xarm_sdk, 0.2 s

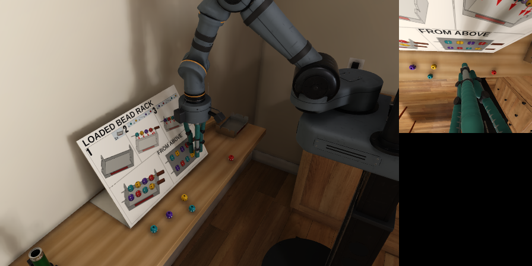R 457 216 112, 0 0 -100, 69 -73 0, 19. Base. Camera 17 854 724, 45 -68 -57, -84 -54 -2
arm.set_servo_cartesian([457.2, 215.8, 111.6, -180.0, -0.3, 43.2])
arm.set_gripper_position(129)
base.move(0.0, 0.0, 0.0)

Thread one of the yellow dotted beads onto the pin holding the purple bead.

arm.set_servo_cartesian([475.2, 175.0, 140.6, -180.0, 0.1, 43.1])
arm.set_gripper_position(90)
